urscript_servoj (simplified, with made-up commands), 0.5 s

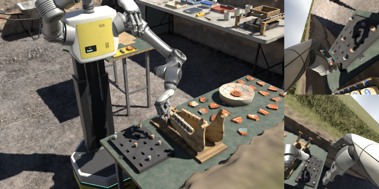R joints 117 38 -62 89 -96 101 -105, 529 56 604, 0 0 -100, 100 0 0, 104, tips 9 -10 133, 25 112 135, 7 113 135, -11 113 131. L joints 33 40 -37 109 56 -61 -41, 656 146 140, 43 3 -90, -9 100 -1, 0, tips 17 -39 134, 18 -62 135, 7 -48 68, -11 -47 60. Torso joints 811. Base. Camera 1727 -537 1055, -76 39 -52, 48 88 -5
right: servoj([2.0427, 0.6705, -1.0854, 1.5532, -1.6685, 1.7591, -1.8307])
right: rq_move(0)
right: set_thumb([0.009, -0.010, 0.133])
right: set_index([0.025, 0.112, 0.135])
right: set_middle([0.007, 0.113, 0.135])
right: set_ring([-0.011, 0.113, 0.131])
left: servoj([0.5723, 0.6991, -0.6413, 1.9094, 0.9773, -1.0650, -0.7211])
left: rq_move(255)
left: set_thumb([0.017, -0.039, 0.134])
left: set_index([0.018, -0.062, 0.135])
left: set_middle([0.007, -0.048, 0.068])
left: set_ring([-0.011, -0.047, 0.060])
set_torso([0.811])
set_base([0.000, 0.000, 0.0000])

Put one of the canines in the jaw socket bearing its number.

right: servoj([2.0423, 0.6713, -1.0858, 1.5527, -1.6689, 1.7591, -1.8321])
left: servoj([0.3222, 0.9510, -0.4785, 2.1574, 1.1195, -1.0190, -0.7807])
left: set_thumb([0.019, -0.054, 0.128])
left: set_index([0.020, -0.048, 0.129])
set_base([0.000, 0.000, 0.0005])
